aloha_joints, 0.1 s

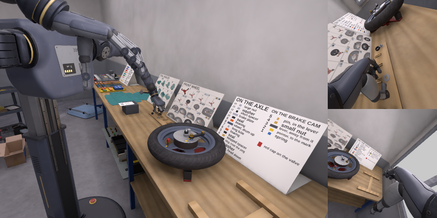R joints 86 79 -62 126 91 -59 15, 470 -241 459, 21 15 -97, 79 55 26, 96, tips 15 -11 124, 21 103 125, 4 105 126, -13 105 122, -28 103 103. L joints -23 91 -48 72 21 41 43, 261 604 33, 2 -2 -100, -84 53 -3, 18, tips 17 -24 106, 17 -70 107, 6 -44 74, -10 -40 66, -22 -39 60. Torso joints 808. Base. Camera 694 -568 523, -29 89 -34, 95 32 2
[-0.399, 1.588, -0.831, 1.249, 0.372, 0.718, 0.751, 0.19, 0.017, -0.024, 0.106, 0.017, -0.070, 0.107, 0.006, -0.044, 0.074, -0.010, -0.040, 0.066, -0.022, -0.039, 0.060, 1.507, 1.384, -1.090, 2.200, 1.591, -1.033, 0.268, 1.00, 0.015, -0.011, 0.124, 0.021, 0.103, 0.125, 0.004, 0.105, 0.126, -0.013, 0.105, 0.122, -0.028, 0.103, 0.103, 0.808, 0.000, 0.000, 0.000]

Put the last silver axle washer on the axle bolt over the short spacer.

[-0.373, 1.542, -0.803, 1.224, 0.283, 0.695, 0.805, 0.19, 0.017, -0.024, 0.106, 0.017, -0.070, 0.107, 0.006, -0.044, 0.074, -0.011, -0.040, 0.066, -0.021, -0.039, 0.060, 1.507, 1.383, -1.090, 2.200, 1.590, -1.033, 0.269, 1.00, 0.015, -0.011, 0.123, 0.021, 0.105, 0.125, 0.004, 0.105, 0.126, -0.013, 0.106, 0.122, -0.027, 0.103, 0.103, 0.808, 0.000, 0.000, 0.000]
